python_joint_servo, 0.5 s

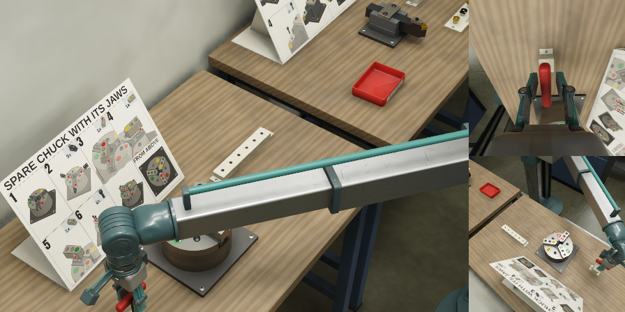R joints 38 89 278 278 0 -89 142, 852 -623 111, 0 0 -100, 0 -100 0, 34. Torso joints 687. Base. Camera 1376 56 1390, -55 -43 -72, -61 79 -1
arm.servo_j([0.660, 1.552, 0.278, 0.278, -0.002, -1.549, 2.486])
arm.gripper.move(0.034)
torso.move(0.687)
base.move(0.000, 0.000, 0.000)

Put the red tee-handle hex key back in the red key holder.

arm.servo_j([0.661, 1.607, 0.278, 0.278, -0.002, -1.604, 2.485])
